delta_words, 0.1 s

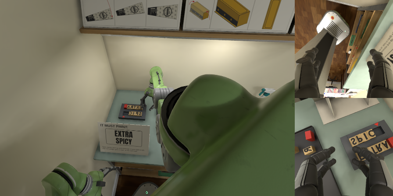R 3 730 551, -23 85 -46, -89 0 45, 43, tips 18 -29 146, 18 29 147, -18 29 146, -18 -30 147. L -169 662 59, 30 95 2, -7 0 100, 126, tips 18 74 147, 18 -74 147, -18 -74 147, -18 74 147. Base. Head -50 49. Camera 1630, 0 75 66, 100 0 0

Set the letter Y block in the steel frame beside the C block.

R right 16 up 1 away 7 tipnear 2 cw 16 tipleft 1 open 1t500500500i500500500m500500500r500500500 L right 0 tipaway 0 B500500500
